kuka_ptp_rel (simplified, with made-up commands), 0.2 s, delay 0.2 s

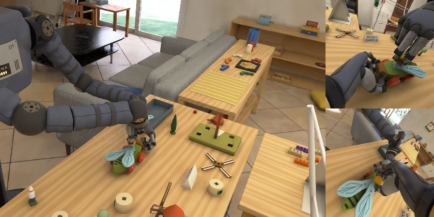R joints 75 1 -82 51 107 -69 -66, 559 107 97, 0 0 -100, -30 95 0, 23, tips 15 28 124, 24 66 125, 5 65 125, -10 43 56, -22 42 51. L joints 18 30 -17 83 83 -53 5, 566 160 28, -11 -79 -60, -99 14 0, 29, tips 15 -16 107, 16 -78 108, 6 -43 74, -10 -40 66, -21 -39 60. Torso joints 701. Camera 912 -781 781, -24 84 -49, 94 33 11

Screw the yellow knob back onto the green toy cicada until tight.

R: PTP_REL {A1 0.47, A2 0.74, A3 -1.49, A4 1.39, A5 0.75, A6 1.76, A7 1.78}
R: GRIP(8.3)
L: PTP_REL {A1 -0.02, A2 -0.05, A3 -0.01, A4 -0.11, A5 0.03, A6 0.04, A7 -0.14}
L: GRIP(12.4)
L: SET_thumb({thumb_x 0.9, thumb_y -10.1, thumb_z -1.9})
L: SET_index({index_x 0.7, index_y 6.2, index_z -1.9})
L: SET_middle({middle_x 0.0, middle_y 0.5, middle_z -1.5})
L: SET_ring({ring_x 0.0, ring_y 0.1, ring_z -2.0})
L: SET_little({little_x 0.4, little_y -0.1, little_z -1.4})
SET_torso({t1 0.8})
